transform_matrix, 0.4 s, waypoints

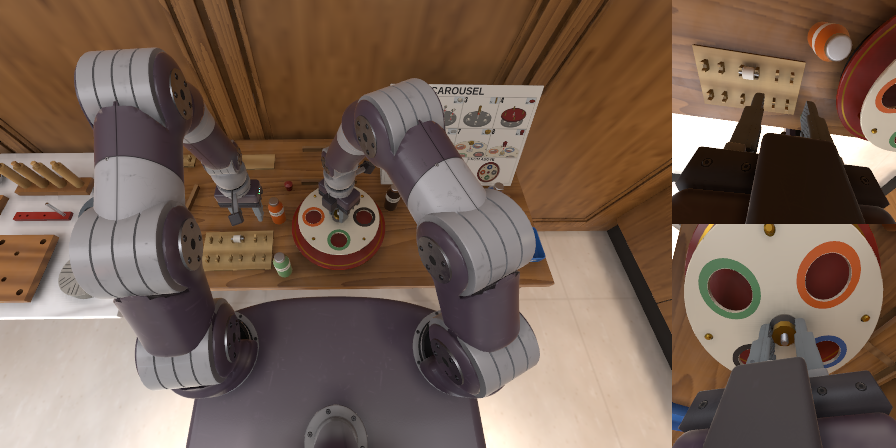R 428 -7 112, 0 0 -100, 67 74 0, 26. L 405 223 144, -1 0 -100, -1 -100 0, 45. Base. Head 0 62. Camera 8 1 844, 47 0 -88, 0 -100 0
right matrix: -0.744 0.668 0.002 0.428 0.668 0.744 0.003 -0.007 0.000 0.004 -1.000 0.112; gripper: 0.026
left matrix: 1.000 -0.006 -0.006 0.405 -0.006 -1.000 0.000 0.223 -0.006 0.000 -1.000 0.144; gripper: 0.045
base: 0.000 0.000 0.000
head: -0.001 1.083

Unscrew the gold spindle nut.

right matrix: -0.988 -0.156 0.002 0.428 -0.156 0.988 0.004 -0.007 -0.002 0.004 -1.000 0.112; gripper: 0.041
left matrix: 1.000 0.000 0.001 0.406 0.000 -1.000 0.000 0.222 0.001 0.000 -1.000 0.143
base: 0.000 -0.001 0.000
